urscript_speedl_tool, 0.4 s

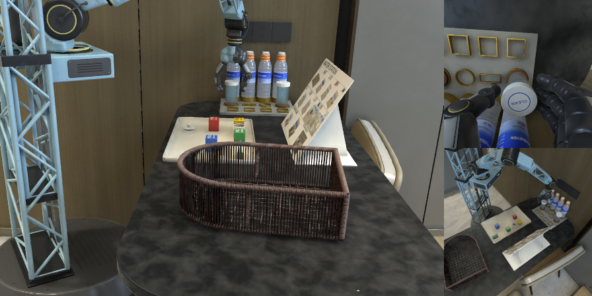R 53 426 2031, -4 100 0, -100 -4 2, 70, tips 0 -47 176, 30 45 178, 0 46 179, -30 45 178. Base. Camera 523, 1 33 94, 100 -2 0

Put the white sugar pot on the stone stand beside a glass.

speedl(in_tool([0.002, 0.011, -0.134, 0.00, 0.00, 0.00]), a=5)
rq_move(146)
set_thumb([0.000, 0.008, 0.000])
set_index([0.000, -0.008, -0.001])
set_middle([0.000, -0.008, -0.002])
set_ring([0.000, -0.009, 0.000])
set_base([0.000, 0.000, 0.000])
